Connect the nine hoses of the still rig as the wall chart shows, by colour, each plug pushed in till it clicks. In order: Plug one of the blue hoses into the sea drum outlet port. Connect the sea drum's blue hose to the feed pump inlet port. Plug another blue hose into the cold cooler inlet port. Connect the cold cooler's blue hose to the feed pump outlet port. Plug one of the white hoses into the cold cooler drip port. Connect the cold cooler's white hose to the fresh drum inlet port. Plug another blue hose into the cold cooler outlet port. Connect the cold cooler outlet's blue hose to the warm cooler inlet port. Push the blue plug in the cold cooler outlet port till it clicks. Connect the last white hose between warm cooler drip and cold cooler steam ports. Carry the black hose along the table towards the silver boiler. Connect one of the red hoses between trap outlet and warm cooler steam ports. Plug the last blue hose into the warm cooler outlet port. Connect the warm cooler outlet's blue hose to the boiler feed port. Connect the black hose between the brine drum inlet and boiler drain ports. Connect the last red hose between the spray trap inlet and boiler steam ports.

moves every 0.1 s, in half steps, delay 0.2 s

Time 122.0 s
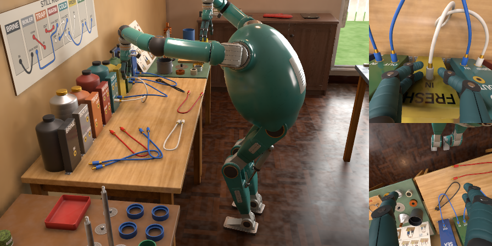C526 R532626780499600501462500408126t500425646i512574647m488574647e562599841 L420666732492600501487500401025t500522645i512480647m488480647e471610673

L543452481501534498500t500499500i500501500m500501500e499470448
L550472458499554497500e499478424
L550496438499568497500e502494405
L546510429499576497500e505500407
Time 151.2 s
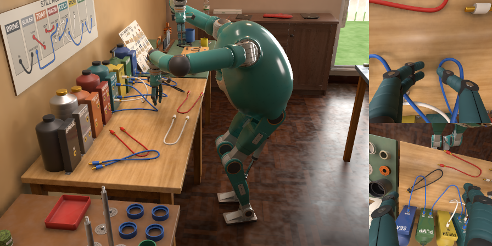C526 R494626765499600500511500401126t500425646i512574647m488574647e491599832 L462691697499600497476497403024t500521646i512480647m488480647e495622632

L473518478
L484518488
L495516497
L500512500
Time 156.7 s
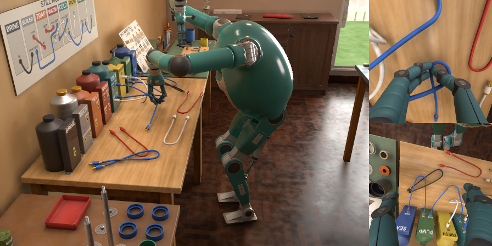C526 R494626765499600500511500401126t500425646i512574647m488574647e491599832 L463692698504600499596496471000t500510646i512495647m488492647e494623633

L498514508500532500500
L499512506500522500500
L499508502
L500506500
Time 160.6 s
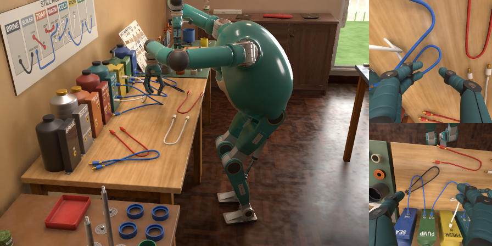C526 R488632755500600500492500400100t500440645i512557646m488557646e487596825 L461674698502600498587497451029t500524645i512478646m488478646e495614632

R467540439497548501500t500507500i500488500m500488500 L463498389497486501500t500498500i500501500m500501500
R468540442497550501500t500508500i500488500m500488500 L462502390497486501500t500495499i500504499m500504499
R469542445497552501500t500509500i500488500m500488500 L462508390496484500500t500505502i500497501m500497501
R469542445497552501500t500509500i500488500m500488500 L460516391496484500500m500497501
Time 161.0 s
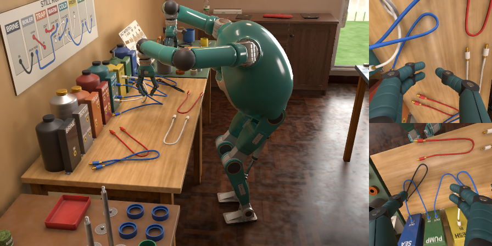C526 R482640743499600500462500407081t500446645i512544646m488544646e482597816 L454672679502600497591497458018t500517643i512482645m488482645e501612623

R469542445499552502500t500509500i500488500m500488500 L462526397496486500500i500497501
R471546446499552502500t500509500i500488500m500488500 L465534416496488500500
R473550447497550501500t500512500i500488500m500488500 L472540439497492501500e502514496
R475554452497546501500t500512500i500495500m500495500 L481536462497496501500e500510500
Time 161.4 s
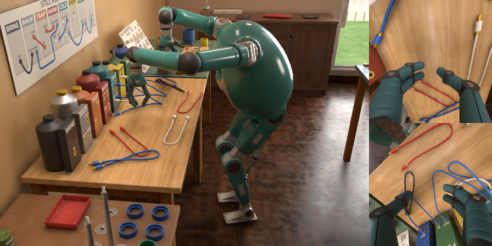C526 R474651729498600500425499433055t500458646i512529647m488529647e476602802 L444677652503600495595495470025t500522645i512480646m488480646e506615616

R479558456499544502500t500512500i500495500m500495500 L489526477
R483562463499538502500t500512500 L494514490
R486568469500534500500t500503499i500497499m500497499 L497508496500498500500
R489568472500526500500t500512496i500488497m500488497
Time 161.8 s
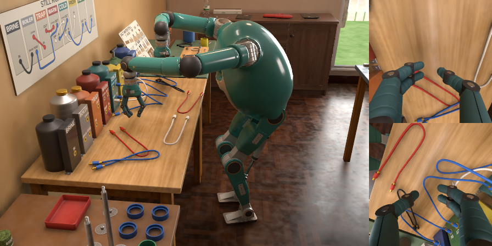C526 R469662720498600499409498460035t500470646i512522647m488522647e474606794 L441683645504600494596495473026t500522645i512479646m488479646e505617616

R492562476499514502500t500505500i500499500m500499500 L500500500
R493550483497506501500t500511497i500494498m500494498
R496534489t500498502i500505502m500505502
R498518495t500498501i500504501m500504501
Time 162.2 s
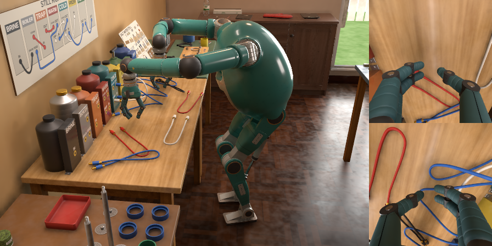C526 R466678713497600500402497479017t500481644i512515645m488515645e473616787 L440684644504600494596495474026t500522645i512479646m488479646e505618616

R499508497
Rt500499501
hold
hold
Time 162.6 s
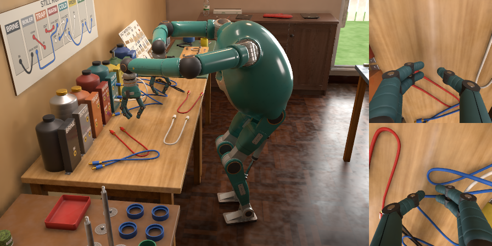C526 R466682712497600499402497479021t500480645i512518646m488518646e473618786 L440684644504600494596495474026t500522645i512479646m488479646e505617616

R502508496
R504518491
R507534486
R507546486
R504550493
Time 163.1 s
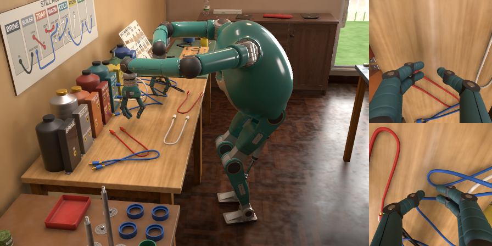C526 R466684710497600499402497479022t500480645i512519646m488519646e473620784 L440684644504600494596495474026t500522645i512479646m488479646e505617616

R501546498
R500532500
R500520500
R501510498
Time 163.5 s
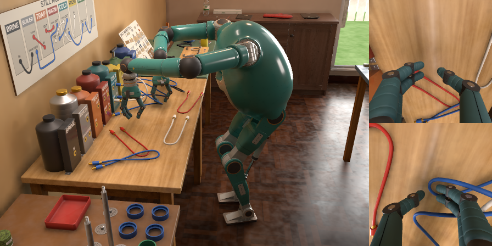C526 R467695709497600499402497479022t500480645i512519646m488519646e473626783 L440684644504600494596495474026t500522645i512479646m488479646e505617616

R501508498
Rm500501501
hold
Rm500502502
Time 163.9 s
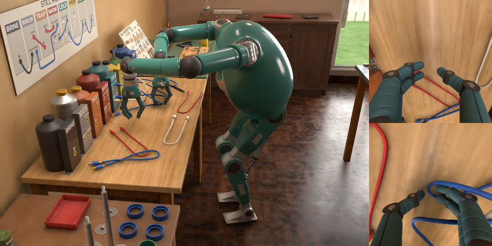C526 R467696709496600499402496479021t500480646i512519646m488518645e473626783 L440684644504600494596495474026t500522645i512479646m488479646e505617616

R503506499501500498500
hold
Rt500504500i500496500m500499501
Rt500505500i500495500m500497501
Rt500505500
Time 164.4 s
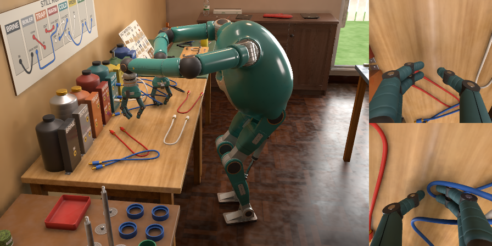C526 R467696709496600500402496479021t500480646i512519646m488518646e473626782 L440684644504600494596495474026t500522645i512479646m488479646e505618616

Rt500505500i500495500m500497501
R504506500t500505500i500495500m500502501
Rt500505500i500495500
Rt500505500i500495500
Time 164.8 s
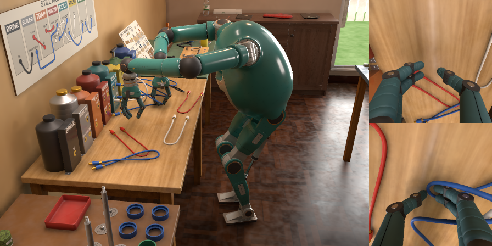C526 R466696709496600500402496479011t500486646i512513647m488517646e473626782 L440684644504600494596495474026t500522645i512479646m488479646e505618616

Rt500506500i500495500
Rt500506499i500495500
Rt500507499i500494500
Rt500502498i500493499
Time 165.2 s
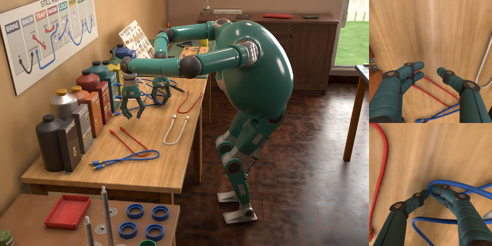C526 R467696709496600500402497479007t500489647i512508648m488519646e473626782 L440684644504600494596495474026t500522645i512479646m488479646e505617616

Ri500493499
Rt500508497i500495498m500497500
Rt500514494i500491495m500493498
Rt500519491i500487493m500489496
Rt500519491
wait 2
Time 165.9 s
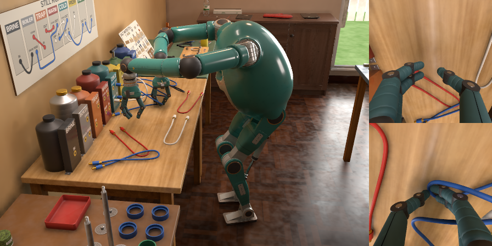C526 R467696709497600500402497479003t500492646i512507647m488517646e473626782 L440684644504600494596495474026t500522645i512479646m488479646e505617616

hold
hold
hold
hold
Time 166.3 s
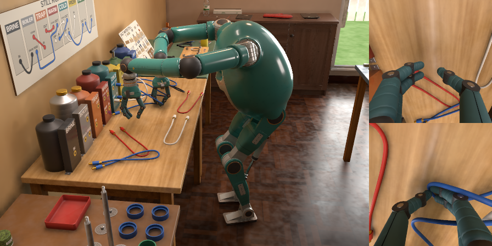C526 R467696709497600500402497479000t500495645i512507647m488515645e473626782 L440684644504600494596495474026t500522645i512479646m488479646e505617616

R501498498500490500500t500511494
R500492496500478500500
R500488491500466500500m500494498
R498490490500456500500i500486494
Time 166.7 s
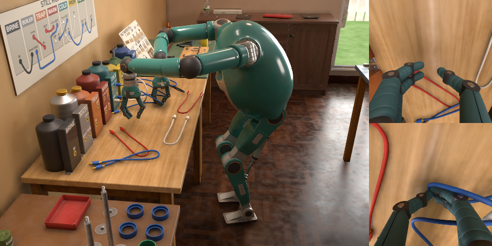C526 R467696708497600500404497474000t500499643i512507647m488510643e473626782 L440684644504600494596495474026t500522645i512479646m488479646e505618616

R496494489500450500500t500510495m500498500
R498496490500450500500
R499500488500450500500e500494491
R499502488500448500500i500485493e500494491
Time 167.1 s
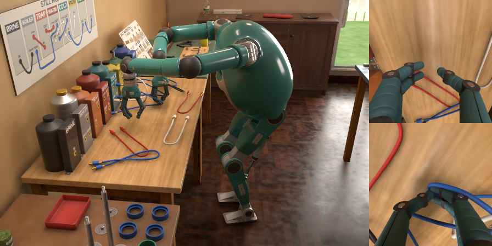C526 R466694707497600499415497448000t500499643i512507647m488509643e473625781 L440684644504600494596495474026t500522645i512479646m488479646e505617616

R502504487500446500500i500484493m500497499e501500489
R504506487500446500500e502502487
R507510486500448500500
R510512485501450503500
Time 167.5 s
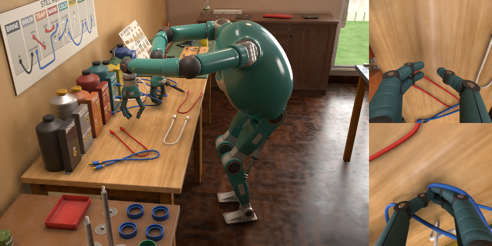C526 R463693705498600497442497419000t500499643i512508647m488509644e473624780 L440684644504600494596495474026t500522645i512479646m488479646e505617616

R515514487503458504500
R520516487504470502500
R523516489504480502500
R525514490504484502500
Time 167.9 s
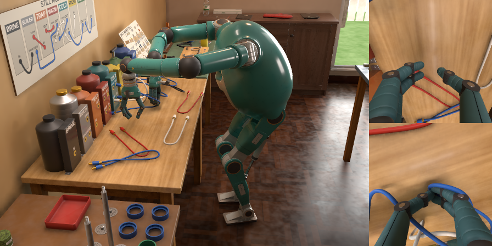C526 R460694704499600495465495406000t500499643i512508648m488508643e473626779 L440684645504600494596495474026t500522645i512479646m488479646e505617617

hold
hold
hold
hold
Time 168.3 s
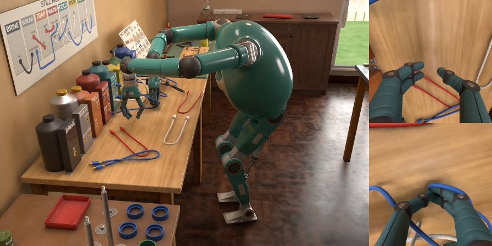C526 R460695703500600494468495406000t500499643i512508648m488508643e473626779 L440684645504600494596495474026t500522645i512479646m488479646e505618616

hold
R521496493507494504500
R515478496507498504500
R510456503505502503500
R504438511505504504500
R499428515505506504500e499450511
